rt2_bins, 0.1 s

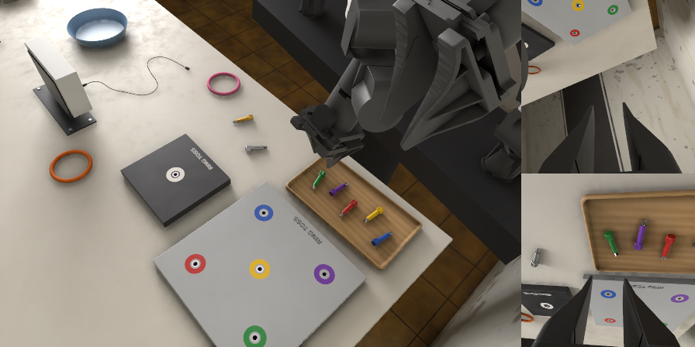R 349 127 886, 38 -4 -92, -4 100 -5, 36. L 424 274 1135, 77 -8 -63, 23 96 15, 34. Camera 687 411 1406, -34 -48 -81, -85 53 4

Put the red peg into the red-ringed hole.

0 127 135 127 130 125 130 133 128 128 128 128 128 128 141
